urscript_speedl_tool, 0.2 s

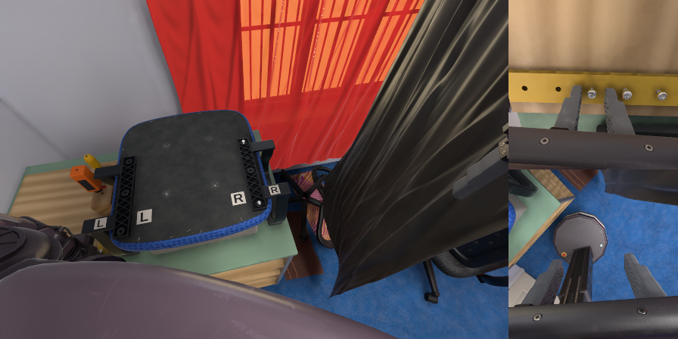R 288 238 122, 0 100 0, 89 0 -45, 69. L -524 809 187, 6 100 1, -16 0 99, 26. Base. Head 17 55. Camera 845, 0 82 57, 100 0 0

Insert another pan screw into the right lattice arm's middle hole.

speedl(in_tool([0.000, 0.000, 0.000, 0.00, 0.00, 0.00]), a=5) # right
rq_move(94) # right
speedl(in_tool([0.000, 0.000, 0.000, 0.00, 0.00, 0.00]), a=5) # left
rq_move(195) # left
set_base([0.000, 0.000, 0.00])
set_head([0.00, 0.00])
